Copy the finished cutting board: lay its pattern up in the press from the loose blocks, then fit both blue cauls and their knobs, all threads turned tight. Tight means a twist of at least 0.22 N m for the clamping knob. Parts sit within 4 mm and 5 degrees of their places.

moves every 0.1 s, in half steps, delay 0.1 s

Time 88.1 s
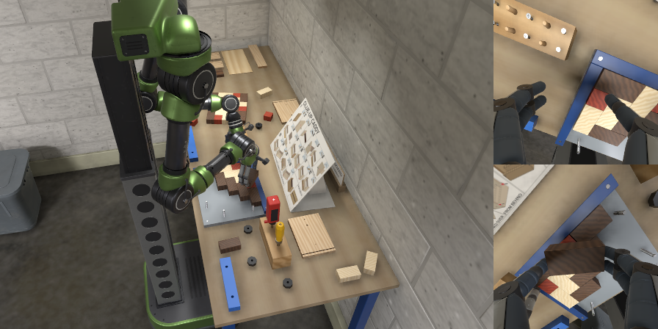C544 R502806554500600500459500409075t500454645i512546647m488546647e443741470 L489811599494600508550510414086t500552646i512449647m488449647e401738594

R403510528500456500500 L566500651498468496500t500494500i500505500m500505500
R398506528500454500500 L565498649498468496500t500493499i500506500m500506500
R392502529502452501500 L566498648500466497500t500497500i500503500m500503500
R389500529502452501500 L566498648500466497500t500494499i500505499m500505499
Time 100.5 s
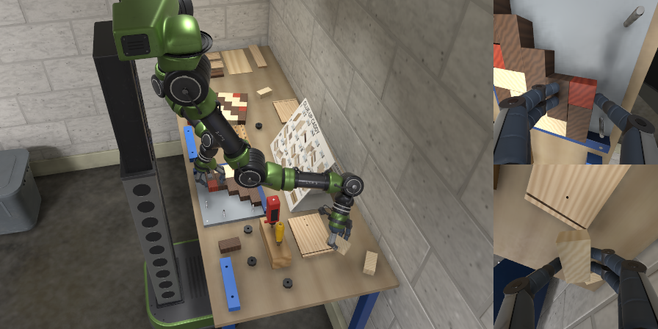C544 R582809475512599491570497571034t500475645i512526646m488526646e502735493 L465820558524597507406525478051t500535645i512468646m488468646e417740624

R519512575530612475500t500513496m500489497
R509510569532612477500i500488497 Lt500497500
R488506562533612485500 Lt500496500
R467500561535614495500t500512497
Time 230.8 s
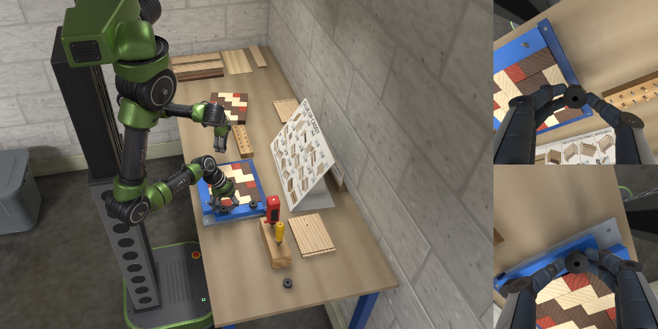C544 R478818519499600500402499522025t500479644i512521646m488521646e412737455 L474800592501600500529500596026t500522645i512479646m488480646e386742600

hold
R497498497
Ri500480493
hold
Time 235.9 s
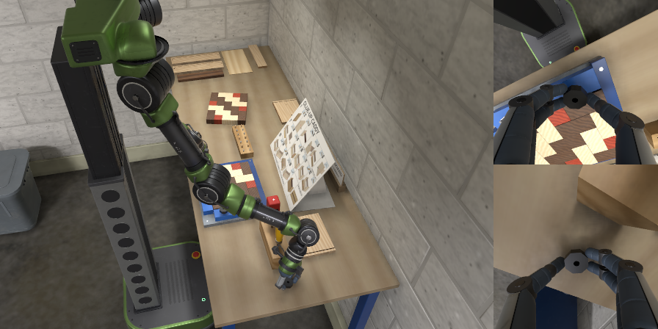C544 R536828444500600500571500570028t500477645i512522647m488523646e473736476 L451816570500600500535500594025t500522645i512479645m488480646e389740616

R497492500t500522490i500483493 L500502497498622499500t500476489m500517494
R498468499t500523490i500480493m500481494 L498502499500624497500t500477490
R498442499i500479492m500480493 L498502499500618497500t500483493i500515495m500513496
R498426499t500523490 L498500499500582497500t500494498i500505499m500505499
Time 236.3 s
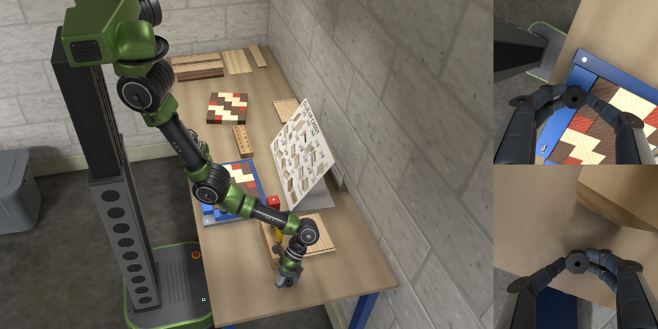C544 R536827445500600500571500570024t500480644i512522646m488522646e472737476 L451817570499600500588501548025t500521644i512479646m488480646e383736625

R497428500 L498500499500534497500t500501500i500499500m500499500
R497450500 L497498500496472502500t500502500i500498500m500498500
L500496500492422504500t500503500i500497500m500497500
L500494500489390507500t500504500i500496500m500495500
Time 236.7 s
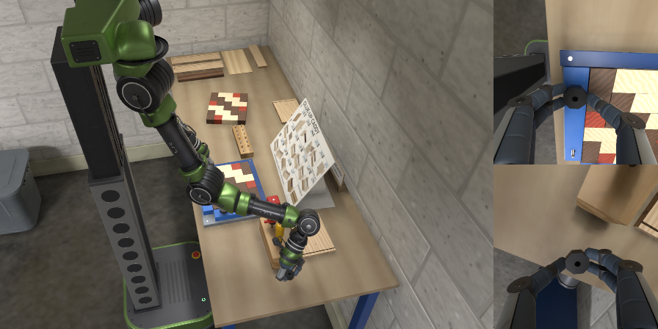C544 R536815444501600500571500570024t500480644i512521646m488522646e467739477 L450817570499600500598501521029t500523644i512477646m488478646e379733627

L499494502491380508500t500509500i500492500m500492500
L499492502490380510500t500509501m500492501
L497492500490380510500t500506501
R497498500 L497492500490380510500t500502501
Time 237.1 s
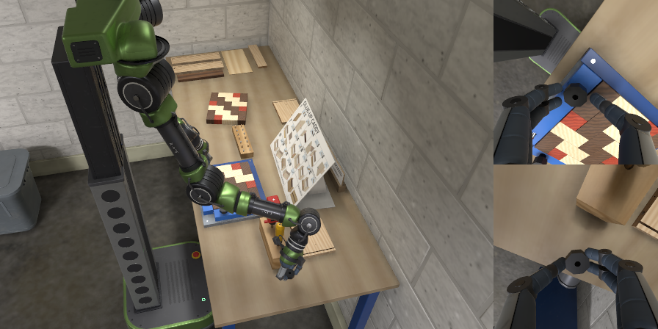C544 R536814444500600500571500570024t500480644i512521646m488522646e467739477 L451816570498600491561508579044t500531645i512471646m488471646e383737621

L497494500492386509500
L499496502494422508500
hold
L499498502499490502500
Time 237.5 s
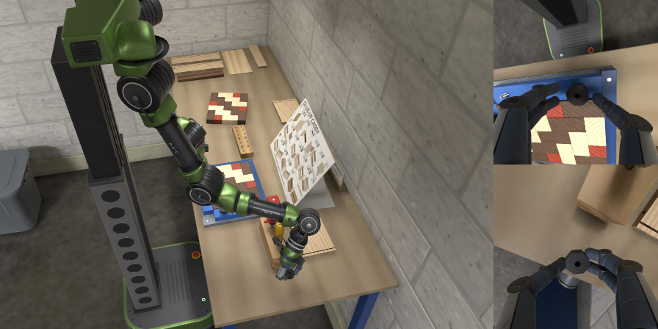C544 R536814444500600500571500570024t500480644i512521646m488522646e467739477 L450815570501599485498515599048t500533646i512469646m488468647e384739613

hold
hold
L497500500
hold
hold
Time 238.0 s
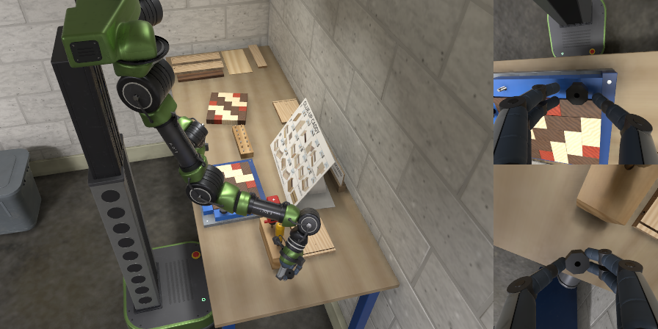C544 R536814444500600500571500570024t500480644i512521646m488522646e467739477 L450815570501599484493516599048t500533646i512469646m488468647e384740613

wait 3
R499498502
hold
hold
L498500493
L500500484
R497498500 L514500483
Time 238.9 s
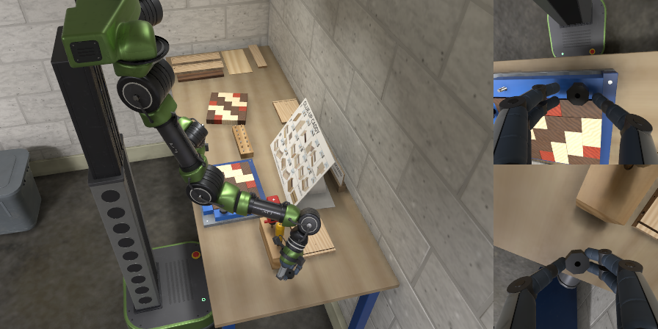C544 R536814444500600500571500570024t500480644i512521646m488522646e467739477 L451815569501599484493516599048t500533646i512469646m488468647e384740613

L528500481
L536498475
L532498464
L516498454t500496499
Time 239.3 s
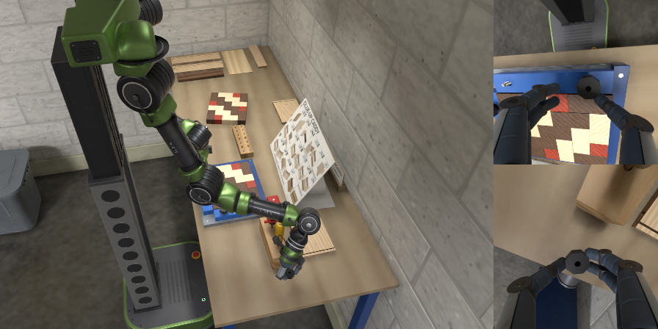C544 R536814445500600500571500570024t500480644i512521646m488522646e467739477 L455815565501599485493515599051t500536646i512469646m488468647e388741610

L497500449
R497498500 L475500454t500495499
L457500468
L445500489t500497500
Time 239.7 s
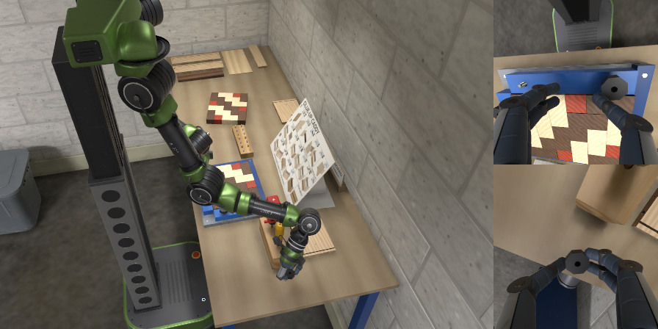C544 R536815444500600500571500570024t500480644i512521646m488522646e467739477 L455815557501599485494515599046t500532645i512469646m488468647e394743608

Rt500522491i500478491m500479492 L441502509
L451502532t500502501
L468502546t500503501
L489502552t500506501
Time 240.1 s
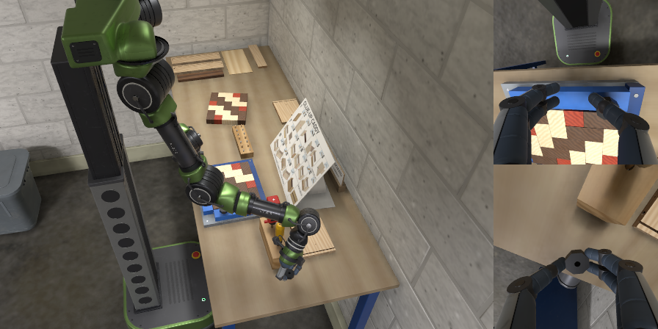C544 R536814444500600500571500570024t500480644i512521646m488522646e467739477 L446815558501599485494515599042t500527645i512469646m488468647e392741613

L508502550t500508501
L527500543t500509501
L543500529t500509501
L550500512t500506500
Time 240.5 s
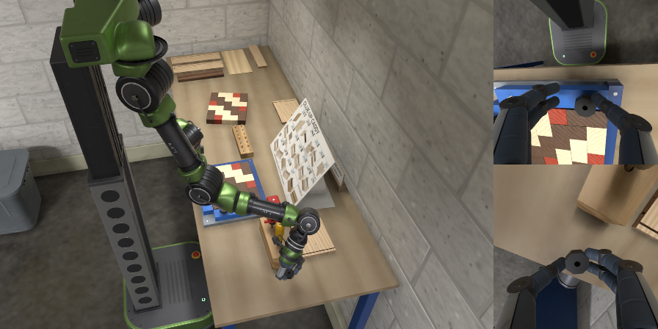C544 R536814445500600500571500570024t500480644i512521646m488521646e467739477 L447815566501599484493516599048t500534646i512469646m488468647e386740615

L549500496t500502500
L540500479
L529498467t500497500
L511498458t500496500
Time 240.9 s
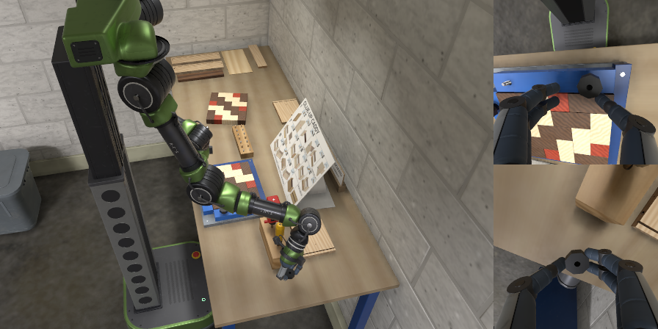C544 R537814445500600500571500570024t500480644i512521646m488521646e467739477 L456815565501599484493516599052t500538646i512469646m488468647e389741610

L495500452t500496500
L474500456
L458500466t500495500
L445500489
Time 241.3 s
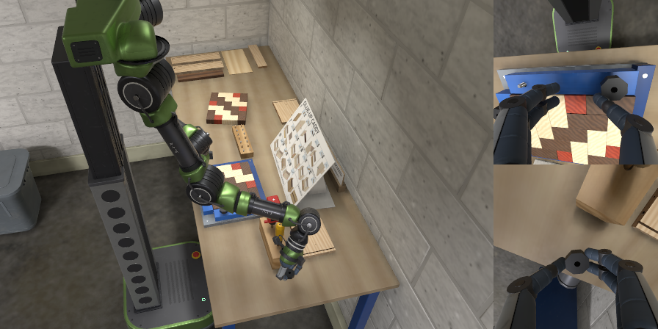C544 R536814445500600500571500570024t500480644i512521646m488521646e467739477 L455815557502599485494516599048t500533646i512469646m488468647e394743608

L441502509
L451502532t500502500
L465502546t500504500
L487502554t500505500
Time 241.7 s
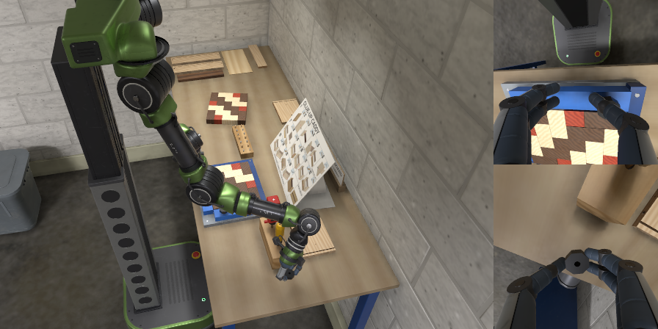C544 R536814444500600500571500570024t500480644i512521646m488521646e467739477 L446815558501599485494515599042t500527645i512469646m488468647e392741613

L509502553t500508501
L527500543t500509501
L542500531t500509501
L550500512t500505500
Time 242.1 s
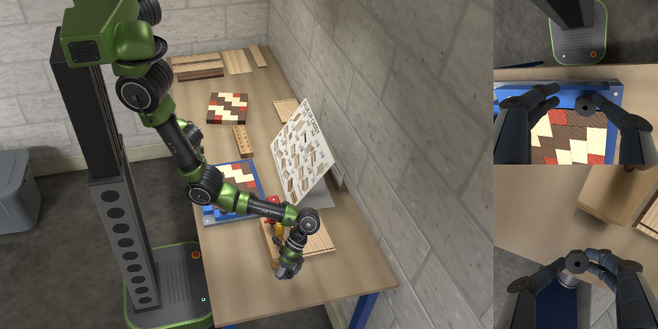C544 R536814445500600500571500570024t500480644i512521646m488521646e467739477 L447815566501599484493516599049t500534645i512469646m488468647e386740615

L548500498
L539500480t500499500
L526498467t500497500
L509498456t500496500
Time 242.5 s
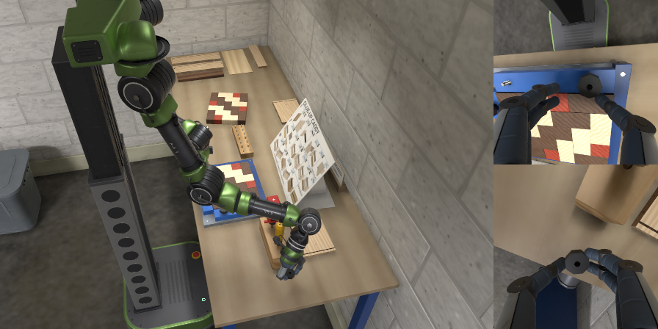C544 R537814444500600500571500570024t500480644i512521646m488521646e467739477 L456815565501599484493516599052t500537645i512469646m488468647e389741609

L495500452
L475500457t500496500
L458500466
L446500487t500497500
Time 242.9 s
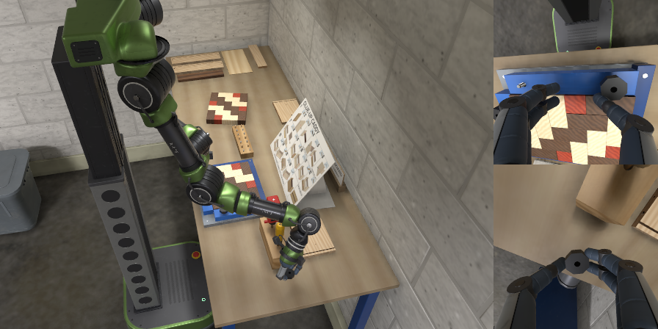C544 R536814445500600500571500570024t500480644i512521646m488521646e467739477 L455815557502599485494516599048t500533645i512469646m488468647e394743608

L441502509
L450502534
L464502548t500504501
L487502554
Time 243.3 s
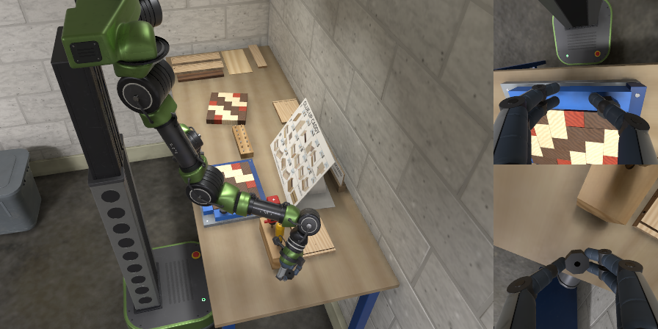C544 R536814444500600500571500570024t500480644i512521646m488521646e467739477 L446815558501599485494515599042t500527645i512469646m488468647e392741613

L507502552t500508501
L528500545t500509501
L538500536t500510501
L533498526
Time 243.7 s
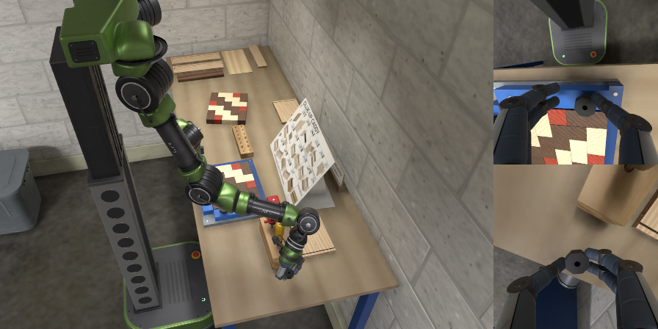C544 R536814445500600500571500570024t500480644i512521646m488521646e467739477 L447815566501599484493516599049t500534646i512469646m488468647e386740615

L516496518
L501496511t500498500
L495496506t500497500
Lt500496500
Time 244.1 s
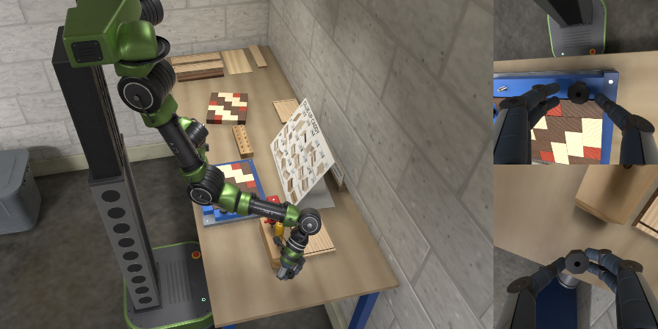C544 R537815444500600500571500570024t500480644i512521646m488521646e467739477 L451815569501599484493516599051t500536646i512469646m488468647e384740613

hold
hold
hold
hold
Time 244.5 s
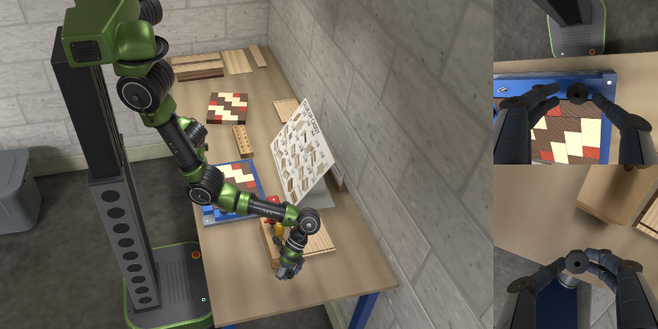C544 R536814445500600500571500570024t500480644i512521646m488521646e467739477 L450815570501599484494516599048t500533646i512469646m488468647e384740613

hold
L496502492500502500500
L498504486500506500500
L511504483
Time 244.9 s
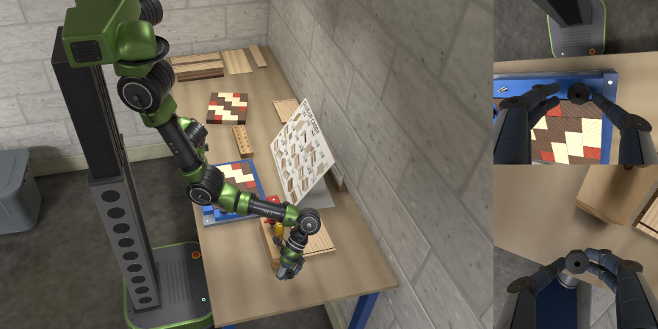C544 R536814444500600500571500570024t500480644i512521646m488521646e467739477 L450815569501599484494516599048t500533646i512469646m488468647e384740613

L525502484
L533500481t500499499
L532500469
L520500459
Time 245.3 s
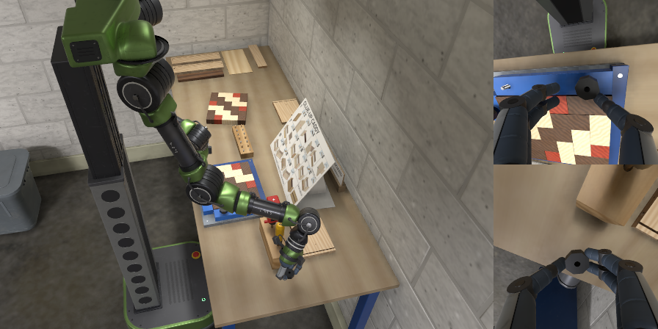C544 R536814445500600500571500570024t500480644i512521646m488521646e467739477 L455815566500599484496516599050t500536646i512469646m488468647e388741610

L505500453t500496499
L486498453
L469500462t500496500
L455500476t500496500
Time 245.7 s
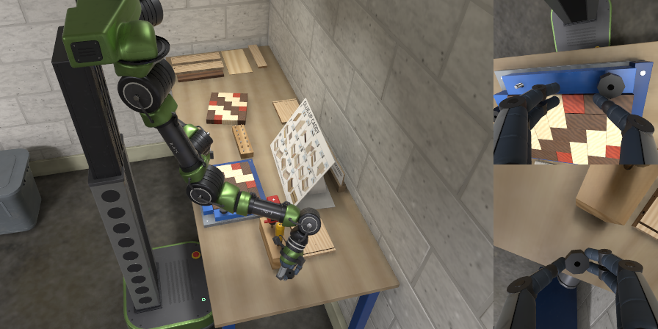C544 R536814444500600500571500570024t500480644i512521646m488521646e467739477 L456815558501599485496515599048t500534645i512469646m488468647e394743608

L447500493
L447500514
L455502530t500502501
Rt500521492 L472500541t500503501
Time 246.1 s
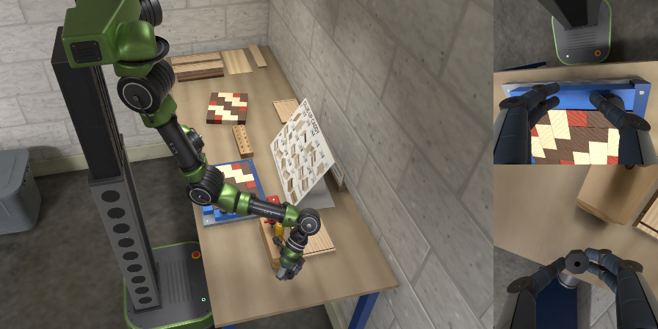C544 R536814444500600500571500570024t500480644i512521646m488521646e467739477 L447815557501599485496515599043t500528645i512469646m488468647e393742612

L487502548t500506501
L505502548t500508501
L519502543t500509501
L533500532t500510501
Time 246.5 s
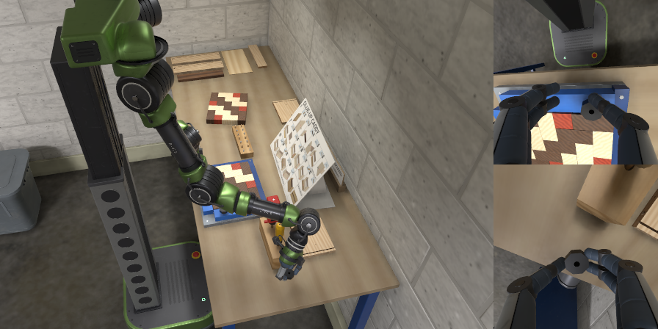C544 R536814444500600500571500570024t500479644i512521646m488521646e467739477 L445816564500599484496516599042t500528645i512469646m488468647e388740616

L544500522t500510501
L542498508
L527500501
L515500497t500499500
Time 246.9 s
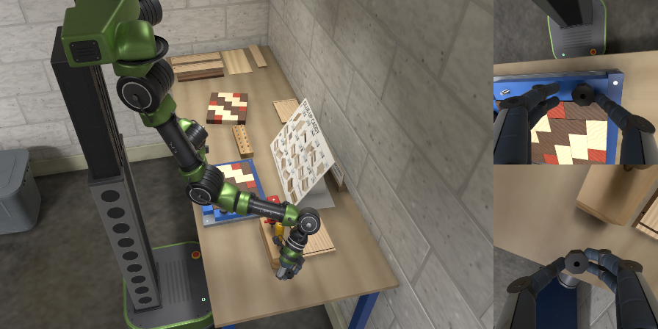C544 R536814445500600500571500570024t500479644i512521646m488521646e467739477 L451816567500599484496516599052t500538646i512469646m488468647e386740612

L509500495t500496500
L508498496
L508498499t500496500
L508498509
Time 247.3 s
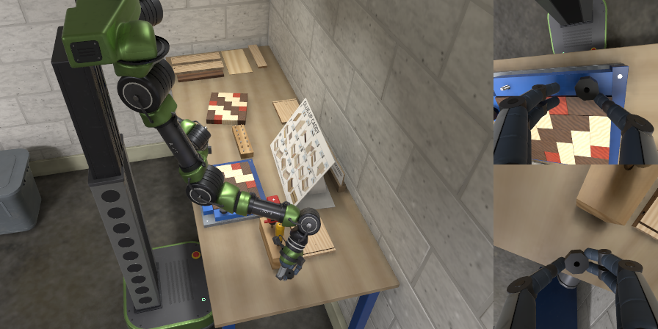C544 R536814444500600500571500570024t500479644i512521646m488521646e467739477 L454816567500599484496516599050t500536646i512469646m488468647e388741611

L502502517503500500500t500499500m500501500
L485508519517496501500t500495499i500504500m500505499
L469512513531494499500t500489497i500508499m500509498
L471512507528496500500t500496500i500502501m500503500
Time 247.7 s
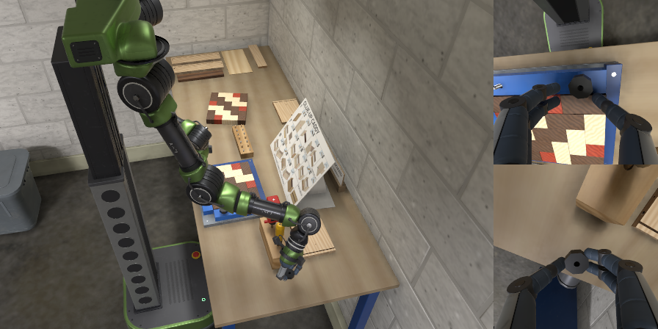C544 R536814444500600500571500570024t500479644i512521646m488521646e467739477 L453816569500599490495510599044t500532646i512470646m488471646e388741610

L485508503516498500500t500493501i500507501m500504501
L494502501t500502501i500504501m500503501
L497498500502506501500i500505500m500504500
L497498500500538500500i500505500m500505500
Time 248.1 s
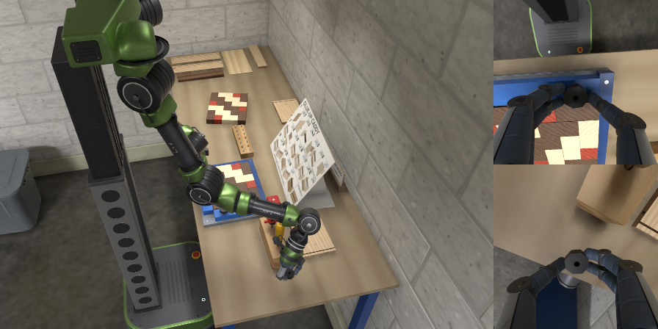C544 R536814444500600500571500570024t500479644i512521646m488521646e467739477 L451818570501600500493500600033t500527646i512477647m488476647e391742611

L497500500500574500500t500493499i500504499m500503499
L497502500500598500500t500484495i500510496m500509497
L497500500500606500500t500475491i500517493m500515494
L497500500500608500500t500475489i500521492m500516494
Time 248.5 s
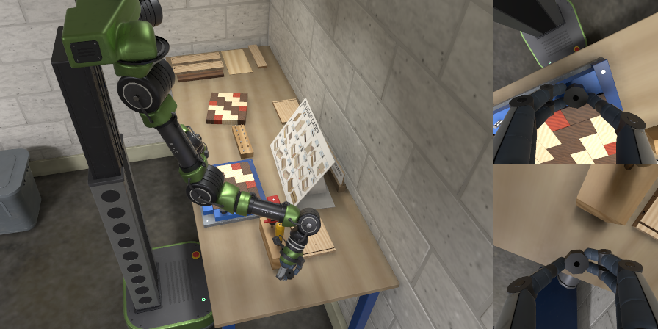C544 R536814444500600500571500570024t500479644i512521646m488521646e467739477 L451818570500600500537500593026t500523644i512478647m488481645e390740615

L497498500500610500500i500522492
L497498500500610500500t500476490i500524491m500516494
L496498502500606497500
L497500500500466500500
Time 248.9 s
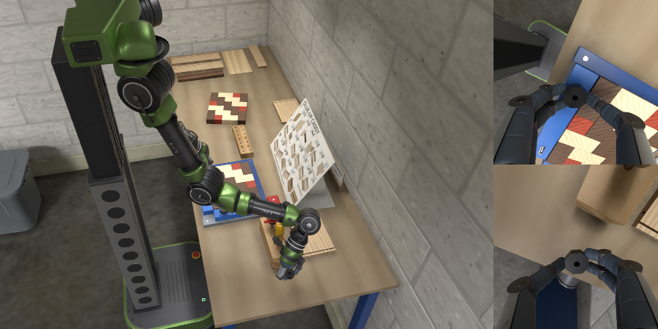C544 R536814444500600500571500570024t500479644i512521646m488521646e467739477 L451818569499600500586501551024t500522644i512477647m488483645e385737623

hold
hold
hold
hold
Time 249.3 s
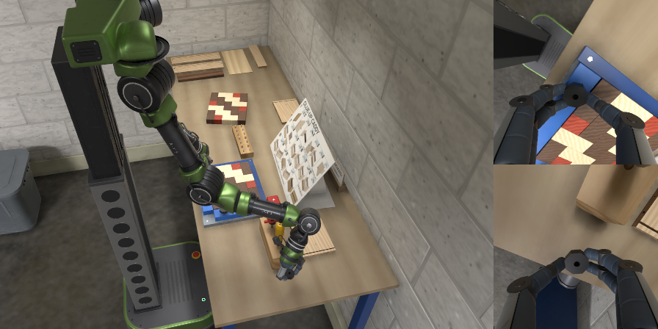C544 R536814444500600500571500570024t500479644i512521646m488521646e467739477 L451818569499600500573501568023t500521644i512478646m488483645e386738622

R489468504498498496500 L495498503t500488496i500512496m500507498
R479438507496494492500 Lt500499500i500501500m500500501
R457406515495488483500 L495496503t500501500i500499500m500499500
R433394526493484479500 L495492503
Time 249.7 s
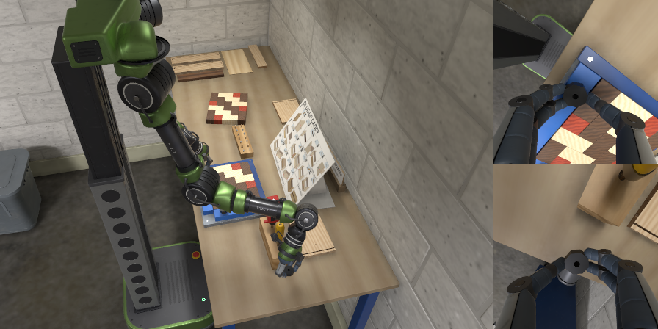C544 R535808445503600499570498572024t500479644i512521646m488521646e463740478 L451818569499600500573501568026t500522644i512477647m488482646e386738622

R404406543495484478500 L495476503t500501499i500499499m500499499
R386430562498488478500 L496456502t500502500i500498500m500498500
R386460588503498474500 L497436500t500509500i500491500m500488500
R400482612511508470500 L498426499t500509501i500492500m500488501
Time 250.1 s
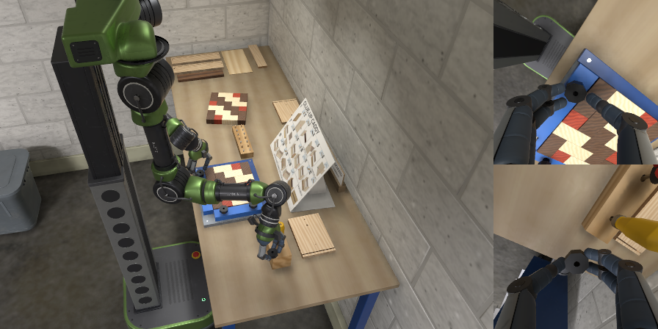C544 R519793453518598497562491578024t500479644i512520646m488521646e439745484 L450813570499600500572501569030t500525644i512475647m488480645e386737623

R423496631520526465500 L500424500
R438504640532540464500 L500430500
R438510640539556470500 L500454500t500501501
R428514634546566481500 L498478499
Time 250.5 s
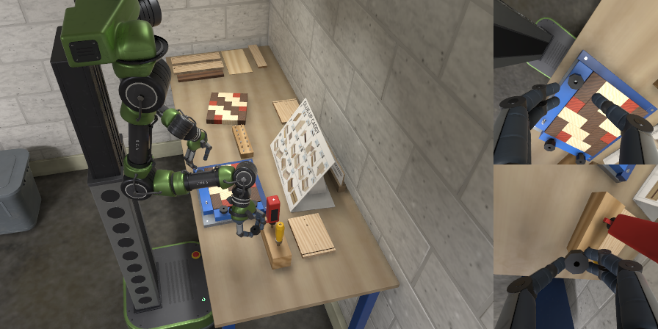C544 R506792477539592504570468564024t500479644i512520646m488521645e413743486 L450800570499600500572501569047t500533645i512468646m488469646e384736624

R413520625548572495500 L498494499
R403524617548574508500
R400530615542572521500
R399532613532566534500
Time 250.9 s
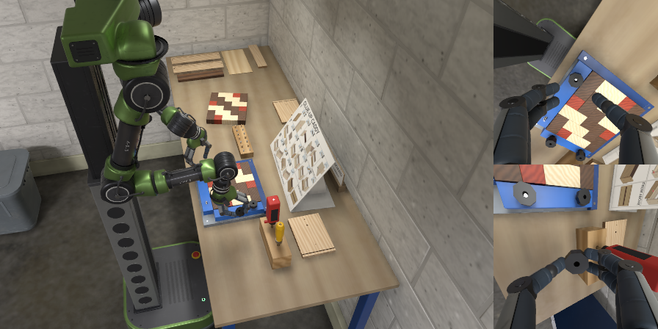C544 R491795499545589509587454517024t500479644i512520646m488521645e399738478 L450798570499600500572501569048t500533646i512468646m488469646e384736624

R397536612519554543500
R398540608505544551500
R397546602497534554500
R403550592493528553500
